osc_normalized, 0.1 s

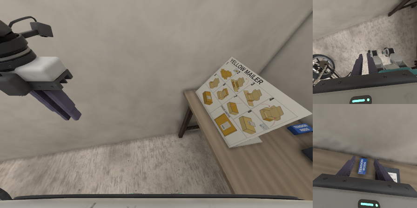R 431 -800 947, 6 -58 -81, -98 -19 6, 71. L 328 254 1068, 0 0 -100, 0 -100 0, 17. Base. Head 0 49. Camera 148 0 1325, 66 0 -75, 0 -100 0

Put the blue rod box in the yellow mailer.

[0.001, 0.001, -0.137, -0.011, -0.022, -0.030, -0.12, 0.000, 0.000, 0.000, 0.000, 0.000, 0.000, 0.73, 0.000, 0.000, 0.000, 0.000, 0.000]
